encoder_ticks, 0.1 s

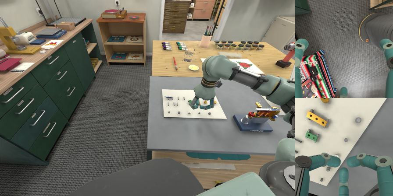R joints 62 69 -62 109 121 -117 -84, 423 -406 74, -1 0 -100, -94 35 1, 14, tips 0 -16 132, 13 7 133, -13 7 132. L joints 3 135 5 100 -79 109 -115, 336 443 398, 0 0 -100, 0 -100 0, 142, tips 0 82 147, 71 -41 147, -71 -41 147. Torso joints 409. Base. Head -18 45. Camera 102 -26 566, 67 -22 -71, -31 -95 0
2754,2836,1344,3286,3426,718,1098,14,0,-16,132,13,7,133,-13,7,132,2086,3584,2104,3184,1144,3290,744,142,0,82,147,71,-41,147,-71,-41,147,409,0,0,2048,1842,2560

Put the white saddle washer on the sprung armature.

2727,2783,1336,3270,3366,745,1112,15,0,-16,133,13,8,133,-13,7,132,2088,3583,2104,3185,1144,3290,744,142,0,82,147,71,-41,147,-71,-41,147,409,0,0,2048,1844,2560
